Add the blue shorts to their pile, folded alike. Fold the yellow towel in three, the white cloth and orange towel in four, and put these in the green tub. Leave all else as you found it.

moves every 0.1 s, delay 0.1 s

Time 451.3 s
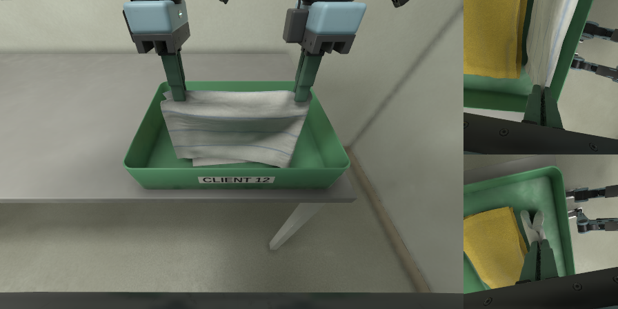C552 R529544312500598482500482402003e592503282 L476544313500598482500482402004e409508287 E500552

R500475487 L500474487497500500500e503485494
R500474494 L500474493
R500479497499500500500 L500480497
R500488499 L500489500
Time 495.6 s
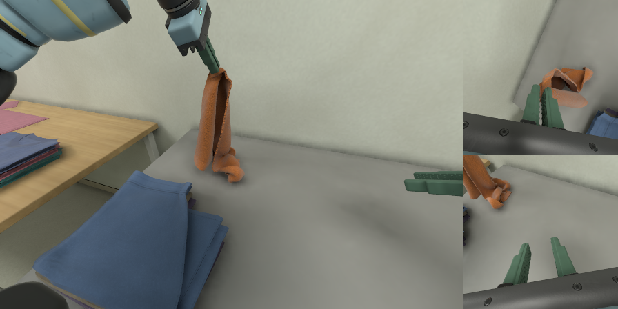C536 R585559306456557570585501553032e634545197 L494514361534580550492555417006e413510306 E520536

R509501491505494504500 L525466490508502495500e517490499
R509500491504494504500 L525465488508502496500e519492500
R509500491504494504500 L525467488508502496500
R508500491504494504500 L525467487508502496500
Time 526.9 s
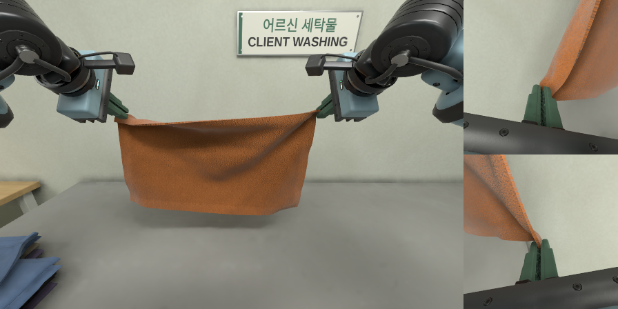C520 R553514357499553585499415553003e609521270 L436514354498553585501585447003e384529272 E500520

hold
hold
hold
hold
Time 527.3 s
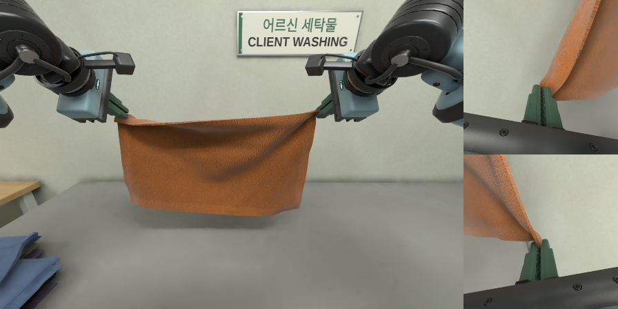C520 R553514357499553585499415553003e609521270 L436514354498553585501585447003e384529272 E500520

hold
hold
R504505505 L504504508
R508510510500501500500 L508510517500501500500
R511518513500502500500 L511518522500502500500
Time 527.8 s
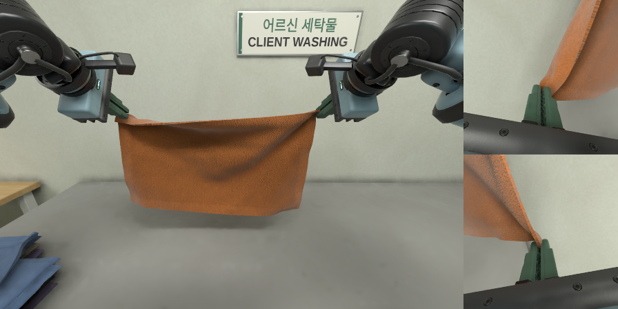C520 R554515358499553585499415553003e609522270 L438515357498553585501585447003e386530274 E500520

R511524512499502500500 L511523521500503500500
R507529507 L507529513499502500500
R503532501498501500500 L503532504497501500500
R501529494496501500500 L500529494495500500500
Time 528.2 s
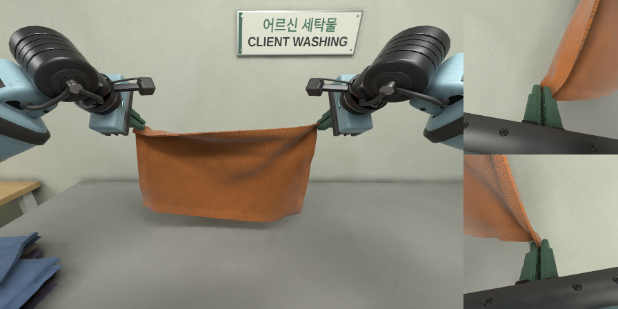C520 R557526362501554584500416554003e612528270 L441526363501554584499584446003e386536276 E500520

R500523487494500500500 L499524486494500500500
R499517474493500500500 L500517474493500501500
R499514465492500500500 L500514465493501501500
R500514463492500500500e512498488 L500514463492500500500
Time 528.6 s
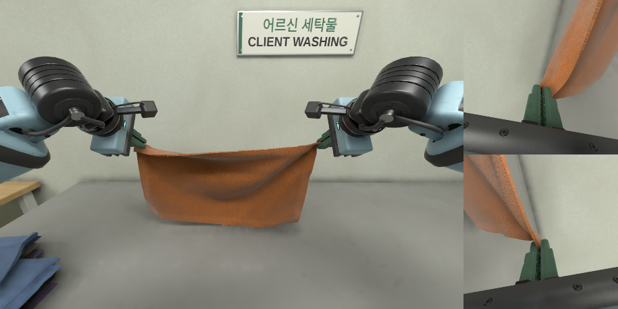C520 R557536354501561579501421561003e616530268 L441535355501561579499579439003e382538273 E500520

R500517468491500500500 L500518467491500500500
R500521471491500500500 L500521471490500500500
R500522473491500500500 L500522473490500500500
R500523474490500500500 L500523474490500500500
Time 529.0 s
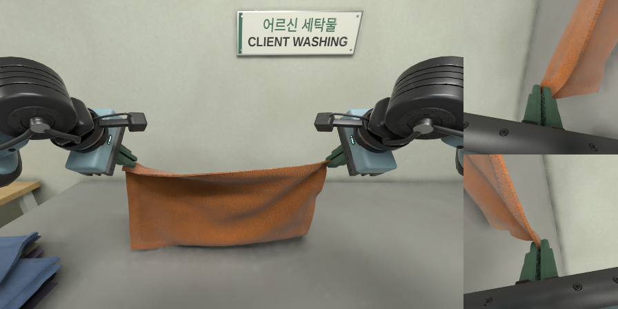C520 R557544338501571570501430571003e620531264 L441544340501571570499570429003e378540270 E500520

R500524474490500500500 L500525474490500500500e493504494
R500526475490500500500 L500526474490500500500e492504493
R500526475490500500500 L501526475490500500500e493504494
R500526475490500500500 L500526475490500500500e494508495
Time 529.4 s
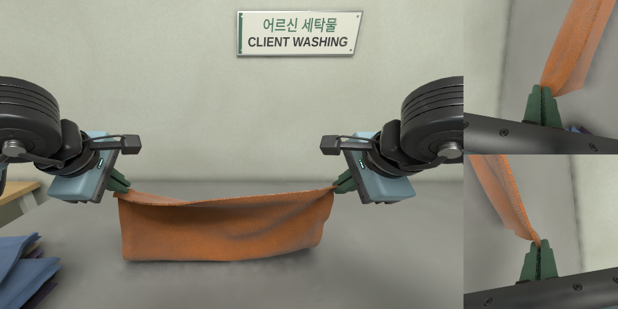C520 R557554329501580561501439580003e622533262 L441554330501579561499561421003e375542268 E500520

R500526475491500500500 L500526475490500500500e494508495
R500525475491500500500 L500525475490500500500
R500525474490500500500 L500526475490500501500
R500525475489500500500 L500525474489500501500
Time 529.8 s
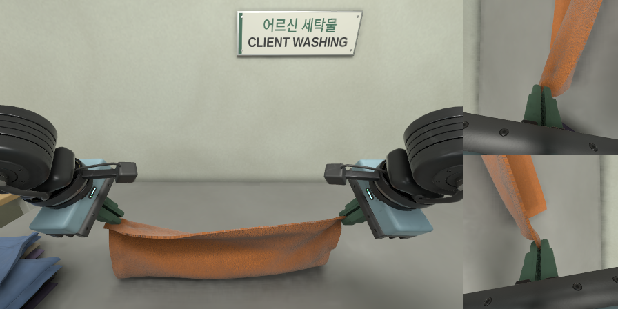C520 R557565318501587549501451587003e625536260 L441565320501587549499549413003e373546266 E500520

R500526475489500500500 L500525475489500500500
R500525475489500500500 L500525475489500500500
R500525475489500500500 L500525475489500500500
R500525475490500500500e504505496 L500525475489500500500
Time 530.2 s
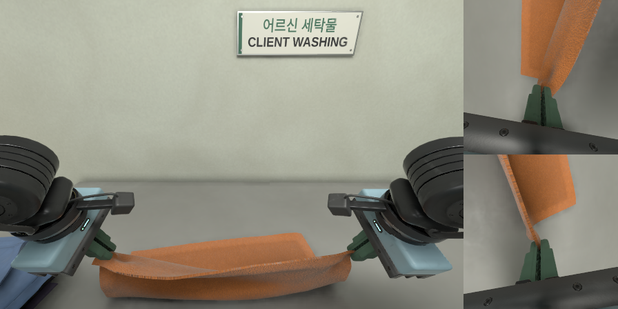C520 R557576307501594535501465594003e626540259 L441576309500594535498535406003e371549264 E500520

R499526475490500500500 L500525474489500500500
R499524475490500500500 L500524474490500500500
R500524474489500500500 L500525474490500500500
R500523473490500500500 L500524474490500500500
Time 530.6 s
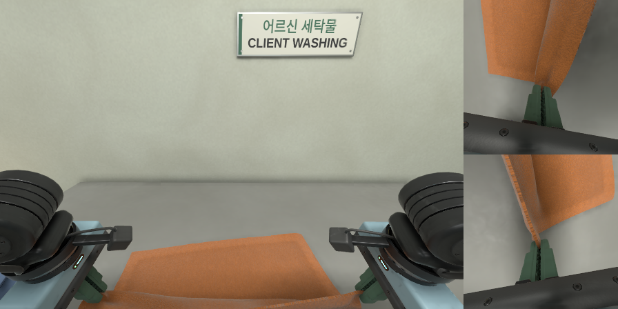C520 R556587296501598521501479598003e628544258 L440587298500598521499521402003e369554262 E500520

R500523474490500500500 L500523473490500500500
R500523473490500500500 L500522473490500500500
R500522474491500500500 L500522474491500500500
R500517479493500501500 L499517479493500500500
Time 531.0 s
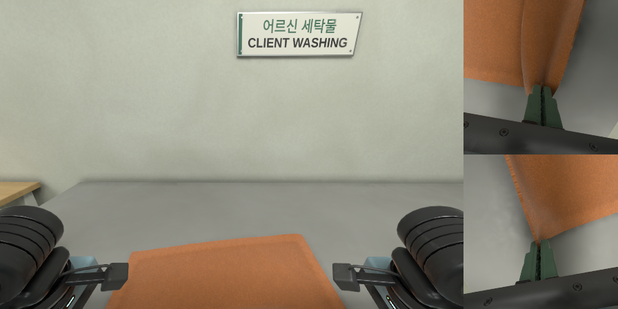C520 R556597284501600506501494600003e629548257 L440597286500600506499506400003e367558259 E500520

R500512485495500501500e502502497 L499512486495500500500e497501496
R500507492497500500500 L500506493497500500500
hold
hold
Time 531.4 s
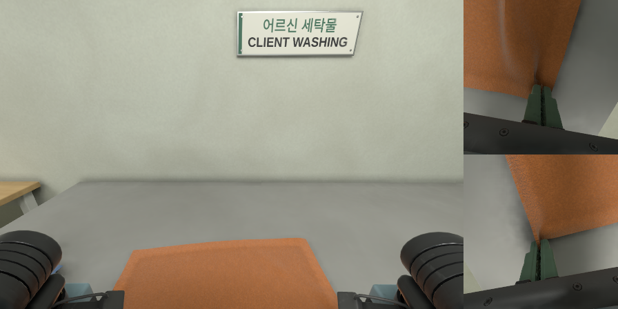C520 R556601279500600500501500600003e630548256 L440601281500600500499500400003e367558258 E500520

L500500500
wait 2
R500502499 L500503499
R500505498 L500505498
L500504498
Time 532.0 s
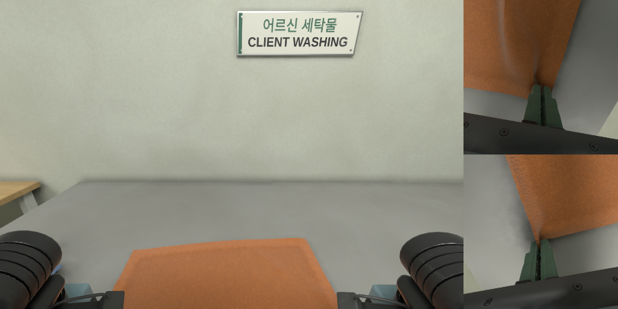C520 R556601279500600500501500600003e630549256 L440601280500600500499500400003e367558258 E500520

hold
hold
hold
R500500500500500500523 L500501500499500500523
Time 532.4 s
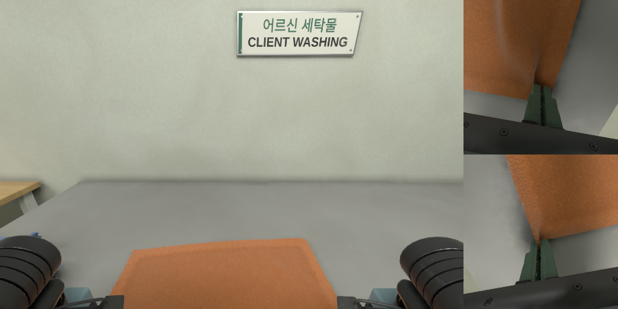C520 R556602278500600500501500600003e630549256 L440602280500600500499500400003e366558258 E500520

hold
L500501500500500500500
hold
hold
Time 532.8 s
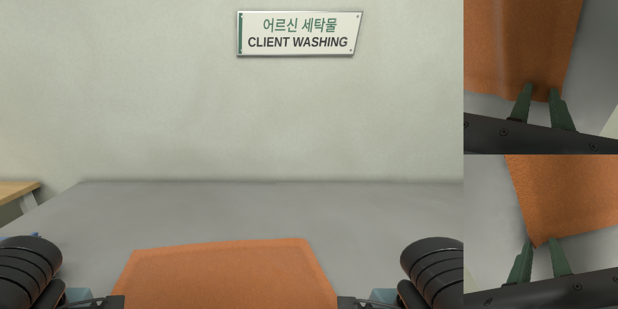C520 R556602278500600500501500600026e630549256 L440602280500600500499500400026e366558258 E500520

hold
R501487499500499500500 L500486499500499500500
R501474499500497500505 L500473499500497500505
R500472500500492500500 L501472499500493500500
R498478503500488499500 L503479499500489500500
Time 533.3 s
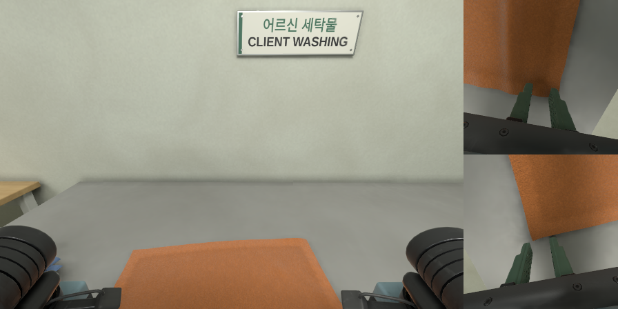C520 R556594278500600500496500600031e630546255 L440594280500600500504500400031e367555259 E500520

R494484510500485499500 L507486500500485500500
R491488517500483499504 L512490500499484500504
R487491523501482499500e484493519 L517492500499483500500
R484493527501482498500e479493523 L520494500500483500500
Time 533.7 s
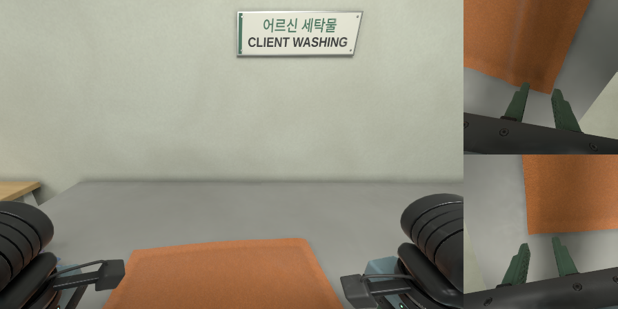C520 R553588283501600500475500597035e625543261 L444589280500600500524500403035e371552264 E500520

R481494530501482498500e478495524 L522495500500484500500
R479494533501482499503e475497524 L524496500500484500503
R478496534501482499500e474496523 L526497500500483500500
R477497533501482499500e473498522 L526498500500483499500
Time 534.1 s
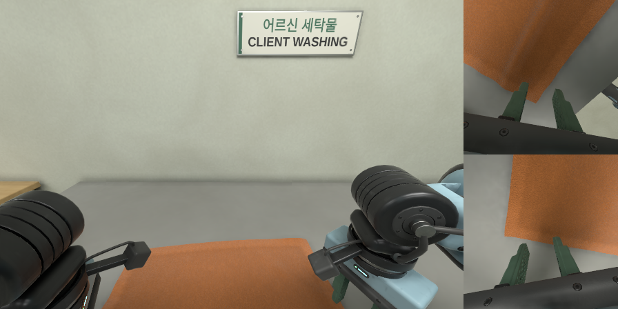C520 R545586297503600502450500586038e614541272 L454587279499600500547500412038e380550273 E500520

R477498531501482499500e474500520 L524498500500483499500
R477499530501482499503e473500518 L523499500500483500503e522493516
R477500527501482499500 L523500500500483500500e521491514
R476501525501482500500 L523500500500482500500e520493513
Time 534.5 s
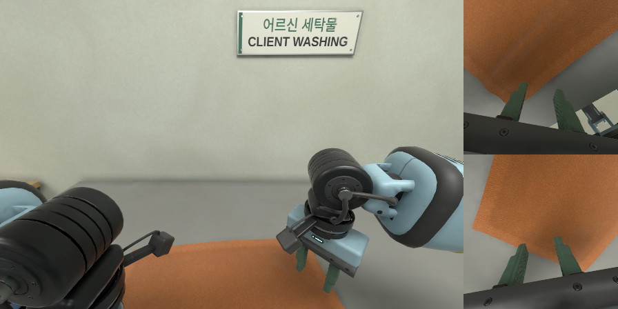C520 R536585310504600504429500570041e603540280 L464586279500600500568500426041e390547280 E500520

R476502525501483500500 L522501500500482500500
R475502525501483500503 L522502500500482499500
R472503524501483500500 L522503501500482499500
R470504525501483500500 L523503501500482500504
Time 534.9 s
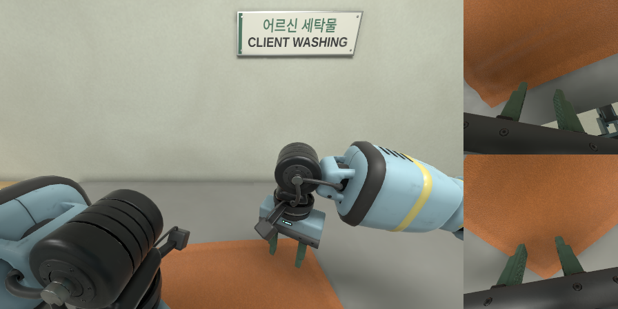C520 R525586321503600505413500549044e590541286 L474587279500600500585500447041e399546285 E500520

R470505524501483500500 L523504500500482500500
R469506524502482500500 L524505500499482500503
R467506524502483500500 L524505501500482499500
R466507524501483500503 L524505501500482499500
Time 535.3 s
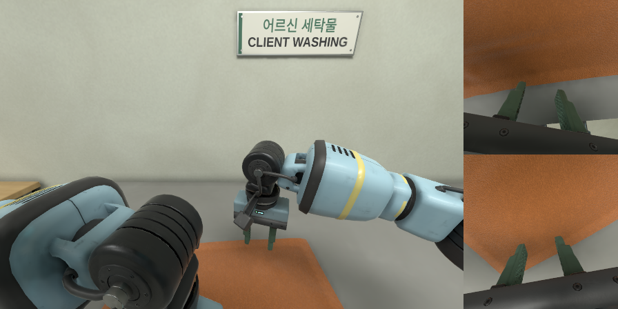C520 R512588332501600507403500525044e575543290 L484589279500600500596500472046e409545289 E500520

R465508524501483500500 L524507500500482500500
R465509523501483500500 L524507500500483500500
R472508518501486500500 L519506500500486500500
R480506513501491500500 L513505500500490500500
